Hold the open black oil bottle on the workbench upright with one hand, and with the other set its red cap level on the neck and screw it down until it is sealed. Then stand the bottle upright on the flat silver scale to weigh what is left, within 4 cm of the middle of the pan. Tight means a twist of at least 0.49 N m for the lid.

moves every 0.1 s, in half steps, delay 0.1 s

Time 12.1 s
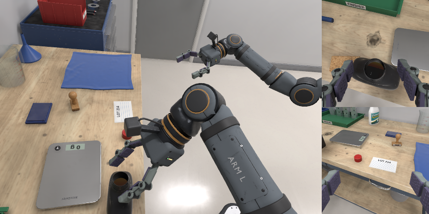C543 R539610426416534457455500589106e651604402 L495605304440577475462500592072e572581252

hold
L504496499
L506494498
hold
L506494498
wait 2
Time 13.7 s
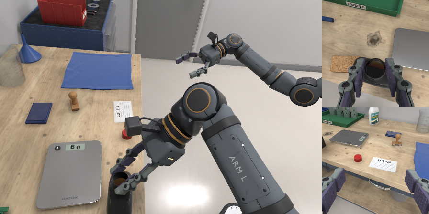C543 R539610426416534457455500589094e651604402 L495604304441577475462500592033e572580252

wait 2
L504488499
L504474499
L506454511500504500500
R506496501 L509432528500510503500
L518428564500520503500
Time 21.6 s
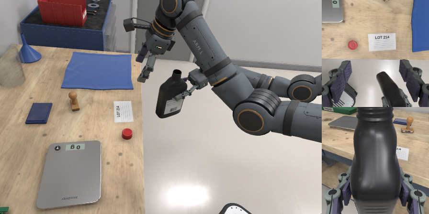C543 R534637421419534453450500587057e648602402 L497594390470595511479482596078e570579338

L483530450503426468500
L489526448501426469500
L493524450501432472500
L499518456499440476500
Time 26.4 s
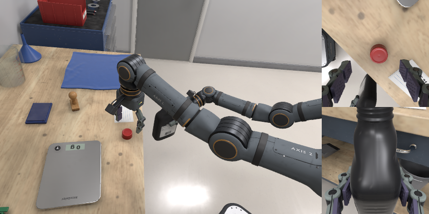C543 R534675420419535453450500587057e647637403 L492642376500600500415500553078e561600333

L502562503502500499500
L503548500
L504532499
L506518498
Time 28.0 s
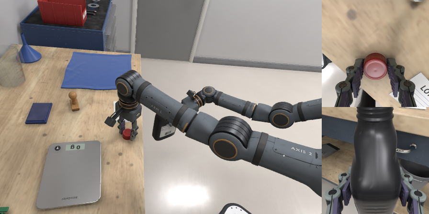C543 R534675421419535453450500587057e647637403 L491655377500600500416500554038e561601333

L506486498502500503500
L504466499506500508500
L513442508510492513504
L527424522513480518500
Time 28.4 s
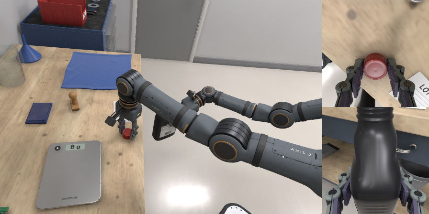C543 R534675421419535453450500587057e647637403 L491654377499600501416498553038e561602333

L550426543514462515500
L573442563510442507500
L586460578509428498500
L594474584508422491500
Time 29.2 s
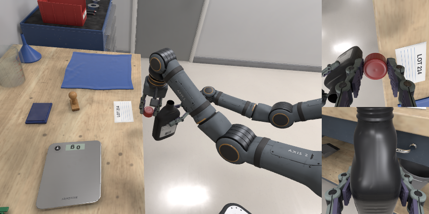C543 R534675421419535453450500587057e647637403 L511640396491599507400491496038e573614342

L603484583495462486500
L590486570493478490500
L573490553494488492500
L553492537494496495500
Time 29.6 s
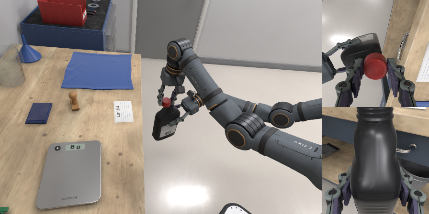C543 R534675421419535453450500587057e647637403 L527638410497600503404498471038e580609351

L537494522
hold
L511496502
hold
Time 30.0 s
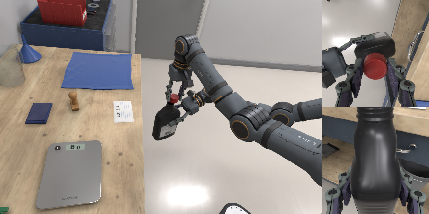C543 R534675421419535453450500587057e647637403 L534637415499600499405499470038e583605354

hold
hold
hold
L502498496
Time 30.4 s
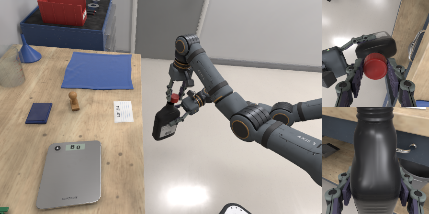C543 R534675421419535453450500587057e647637403 L534637415499600500405499470038e583605354

L499498496
hold
hold
hold
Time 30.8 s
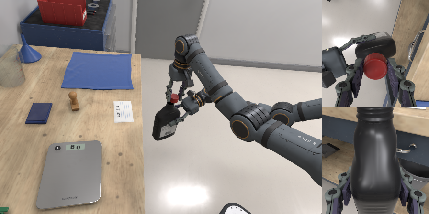C543 R534675421419535453450500587057e647637403 L534637415499600499405499470038e583605354

hold
L503498500
L500504507
L497508512
L496510515
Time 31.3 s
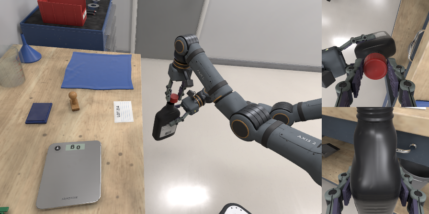C543 R534675421419535453450500587057e647637403 L533638416499600499405499470038e582603355

L497508512
L499504508
L501504502
L503504498
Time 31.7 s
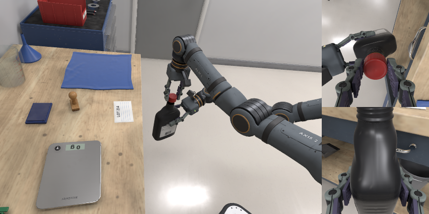C543 R534675421419535453450500587057e647637403 L532639419500600499405499470038e581599355

L504508495
L504508495
L504508495
L505506496
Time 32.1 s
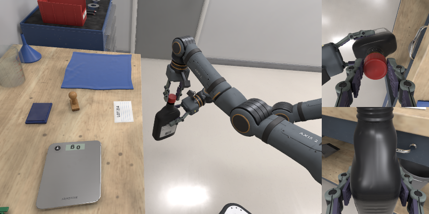C543 R534675421419535453450500587057e647637403 L532641419499600500405499470038e582600355

L506506495
L506506495
hold
L504502495
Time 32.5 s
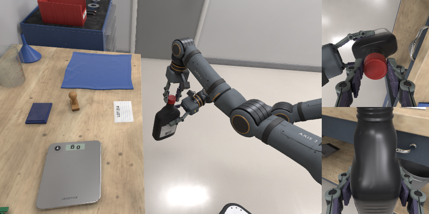C543 R534675421419535453450500587057e647637403 L532642419499600500405499470038e582601355

hold
L504500495
L505500496
hold
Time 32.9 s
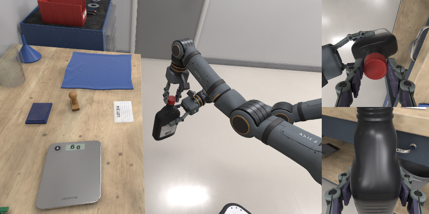C543 R534675421419535453450500587057e647637403 L532643419499600500405499470038e582601355

hold
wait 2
L504500495
L504504495
L504506495
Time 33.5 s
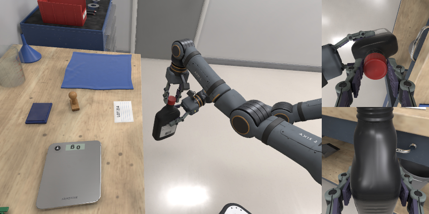C543 R534675421419535453450500587057e647637403 L532643419499600500405499470038e582601355

L504506495
hold
hold
L505498496
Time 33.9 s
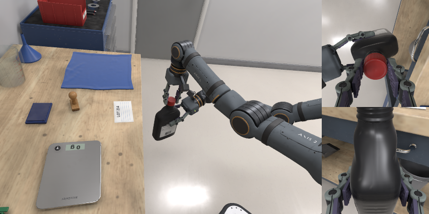C543 R534675421419535453450500587057e647637403 L532645419499600500405499470038e582602355

L505500496
hold
hold
hold
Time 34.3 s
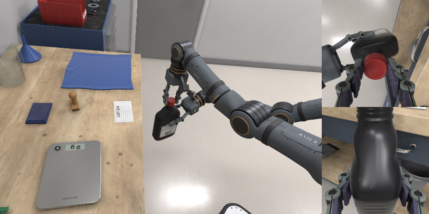C543 R534675421419535453450500587057e647637403 L532645419499600500405499470038e582602355

hold
L506498495
L505502494
L504506495
L504506495
hold
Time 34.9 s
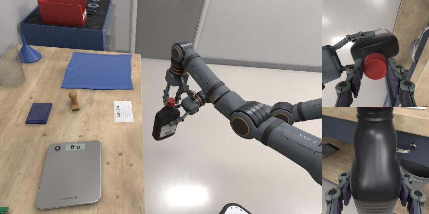C543 R534675421419535453450500587057e647637403 L532646419499600500405499470038e582603354

hold
L505498496
L505500496
L505502496
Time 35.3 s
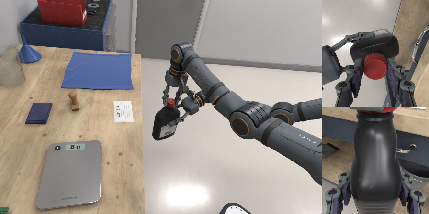C543 R534675421419535453450500587057e647637403 L532647419499600500405499470038e582603354

hold
hold
hold
hold
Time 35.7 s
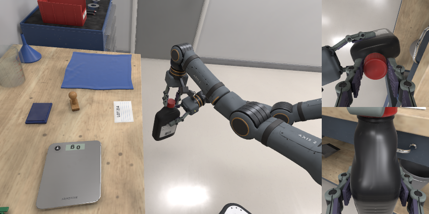C543 R534675421419535453450500587057e647637403 L532647419500600500405500470038e582603354

L504496495501512502490
L504498495500538500500
L504500495500572500500
L504502495498608501500
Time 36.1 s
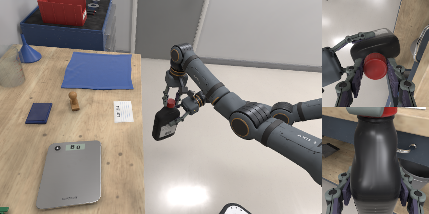C543 R534675421419535453450500587057e647637403 L532647419500600500402500480038e582603354

L504500495498632501500
L504500495498644501500
L506500495498648501500
L505500494500650500500
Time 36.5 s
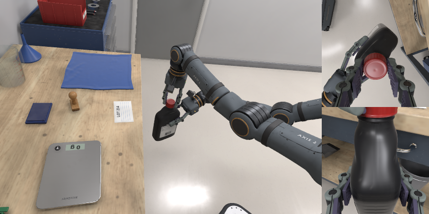C543 R534675421419535453450501587057e647637403 L532648419500600500408500538038e582603354

L505500494498652501500
L505502494497652500500
L505502494497652500500
L505502494497652500500
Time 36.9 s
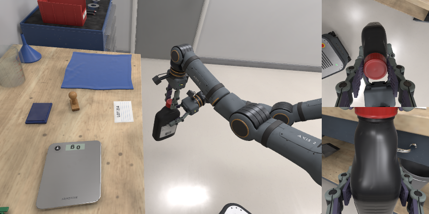C543 R534675420419535453450500587057e647637403 L532648419499600501475499597038e582604354

L505500494497652500500
L507500492497652500500
L507502492496652501500
L507502492497652502500
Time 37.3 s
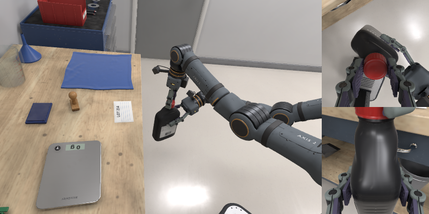C543 R534675420419535453450501587057e647637403 L532648419500600501555499583038e582604354

L507502492497652502500
L507502492497650502500
L504502492494650502500
L504502492495650504500
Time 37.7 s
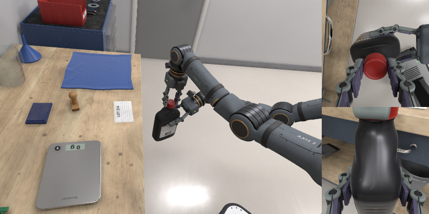C543 R534675420419535453450500587057e647637403 L532648419500600502599500516038e582604354

L504502492497646502500
L504504492497634502500
L504504492497618502500
L504504492497600502500
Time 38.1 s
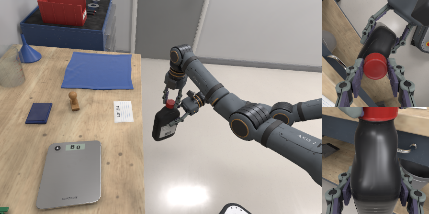C543 R534676420419535453450500587057e647637403 L532648419501600501581500442038e582603354

L504502492498584504500
L505502494498572504500
L505504494497558502500
L505504494498540501500
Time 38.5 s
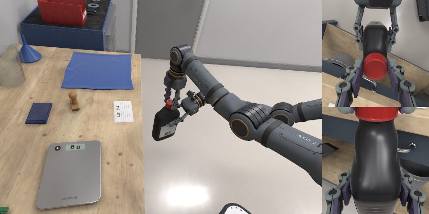C543 R534676421418535454451499587057e648637402 L532649419500600501551501414038e582604354

L504504492497522500500
hold
hold
hold
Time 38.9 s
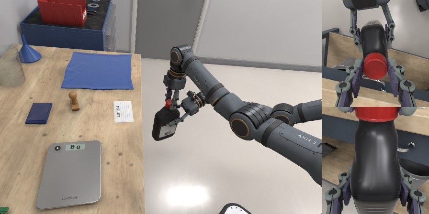C543 R534676421418536455452499588057e648638402 L532649419500600501538501407038e582604354

L507502492498506501530
hold
hold
hold
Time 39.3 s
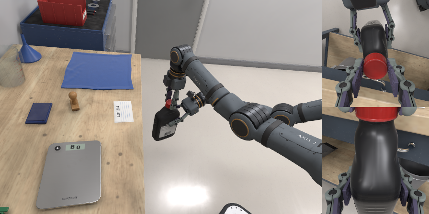C543 R534676421418535455452499588057e648638402 L532649419499600501537501407039e582604354

hold
hold
L504494495500498500500
L504496495502492496500
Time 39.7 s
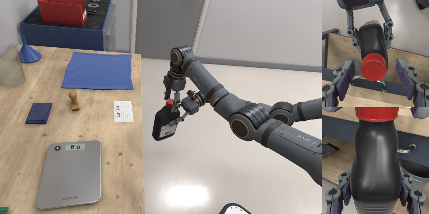C543 R534675421419535453450500587057e647637403 L532650419499600500535500406068e582604354

L505496494504482492500
L507498492508466487500
R503492498 L508496494513450480500
R502480499 L506486495516438475500
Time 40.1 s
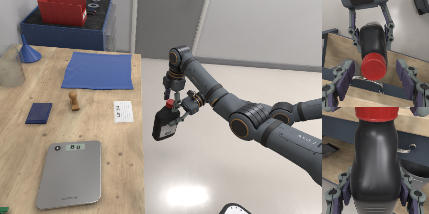C543 R534675421419535453450500587057e647637403 L532649419503600502543500410068e581604354

R499466498500498503500 L504470495521430474500
R494440499 L500444497523428475500
R493420500498498504500 L498422497527426477500
R493394500498498504500 L497398500530426480500
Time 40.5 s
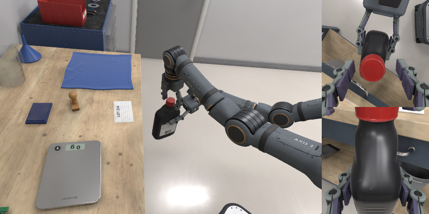C543 R534672421419535453450500586057e647637403 L532646418513598514572501431068e579607350

R493378500 L496382498532426483500
R497368500498496504500 L499370498532428486500
R500362497 L502368496534428489500
R500362497500500503500 L500366500534428492500
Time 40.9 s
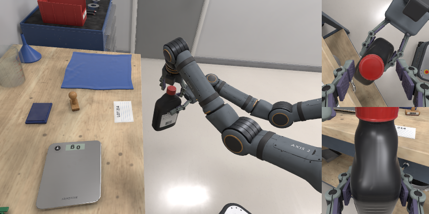C543 R532653421419534451448500586057e645635403 L531627419511592539595501470068e577613346

R494364499498506501500 L494368502535428496500
R470376507496516501500 L468378511532428499500
R442392516493526500500 L440394523528426504500
R413420521493534500500 L409422532522430503500
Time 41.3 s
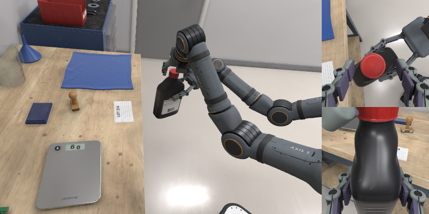C543 R531635422418534453451501587057e643633402 L530609419496584554600501505068e577614346

R391448522494540499500 L387452533516436505500
R383472518497542500500 L378474525511446504500
R382486509500544500500 L378490515506456505500
R396494499506540501500 L392498499504466505500
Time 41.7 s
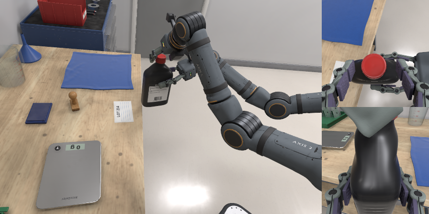C543 R512626426410533471471505596057e632620402 L511600425473578557590500543068e573602347

R413500491508536501500 L408504487501474504500
R442510489508526501500 L435514484501482504500
R467518490 L461522485
R490524493 L483528490500494503500
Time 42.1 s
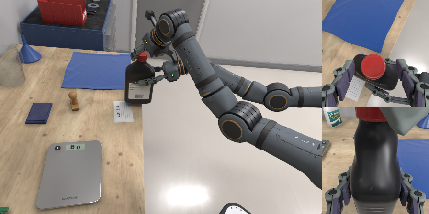C543 R497627425406534489489501599057e626610400 L496601424465577553583500555068e569597345

R502522499 L496526495
R508514501501502502500 L503516498
hold
hold
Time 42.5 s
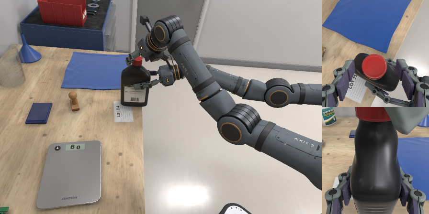C543 R495631425406533491491501600057e626608400 L494605424463577552582501557068e570599345

hold
hold
hold
L504498499
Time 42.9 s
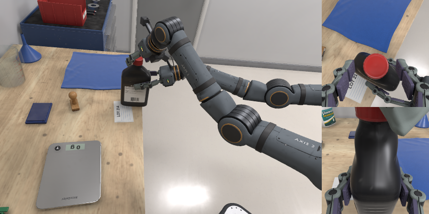C543 R496631425406533492491501600057e626608400 L494605423463577552582501557068e570599345

R509500498 L504498499
R509502498 L506498501
R509502498
hold
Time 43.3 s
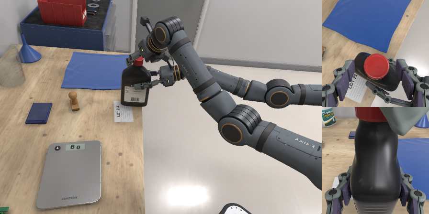C543 R496631425406532491491501600057e626609400 L495605424463577552582501557068e570599345

L503498500
hold
hold
L503498498500500500460
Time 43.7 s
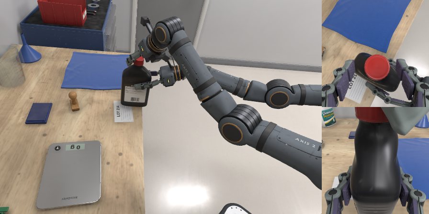C543 R496631425406532491491501600057e626609400 L495605424463577552582501557068e570599345

L503498498500500500460
L503498498500500500460
hold
L503498500500500500460
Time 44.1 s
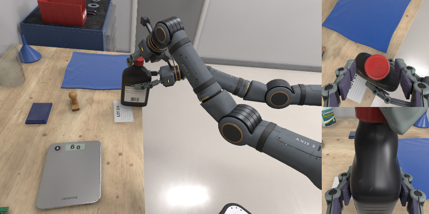C543 R496631425406532491491501600057e626609400 L495605424463577552582501557053e570599345

L503498500500500500468
hold
hold
hold
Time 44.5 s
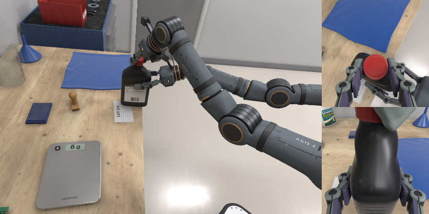C543 R496631425406533492491501600057e626608400 L495605424464577552582501557038e570598345

hold
R506496498500500500500
hold
hold
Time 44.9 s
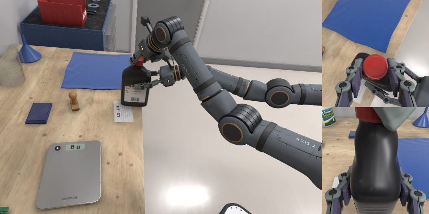C543 R496631425406533492491501600057e626608400 L495605424464577552582501557038e570598345

hold
R506498498500500500540
R506498498500500500540
R506496498500500500540
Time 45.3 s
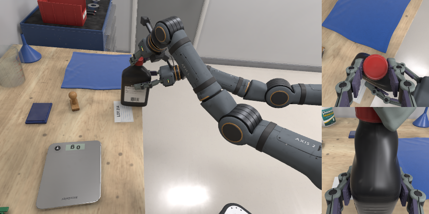C543 R496631425406533492491501600058e626608400 L495605424463577552582501557038e570598345

R506496498500500500535
hold
hold
hold
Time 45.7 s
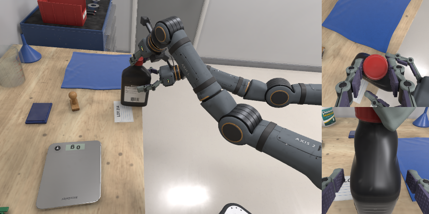C543 R496631425406533492491501600100e626608400 L495605424463577552582501557038e570598345

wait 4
R505496496502500499500
hold
hold
hold
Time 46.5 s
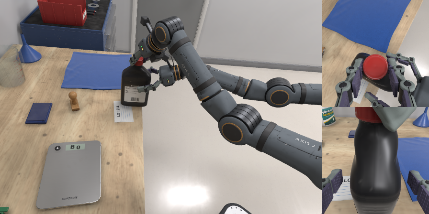C543 R496631425406534492491500600100e626607400 L495605424463577552582501557038e570598345

R523496500498496501500
R541496504497490502500
R570498512497486502500
R593496520498484501500 L503496498
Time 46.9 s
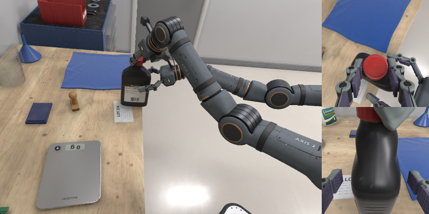C543 R499631425406533489489501599100e628614400 L495605424463577552582501557038e570598345

R607494529500484500500 L503486498
R613492537502486499500 L501472494
R603488540502486499500 L496450481500496500500
R590486540502488499500 L490432460501494502500
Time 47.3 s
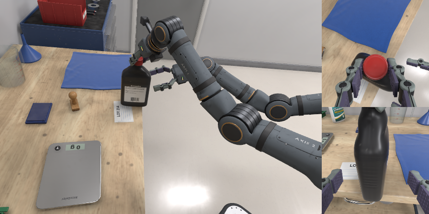C543 R512630429407533483482501598100e635626399 L494605424464577552582501557038e569598345

R570484532501490502500 L478436429502488503500
R551484521501492502500 L468454399502482503500
R531490511 L457474380501478502500
L449486370500476500500
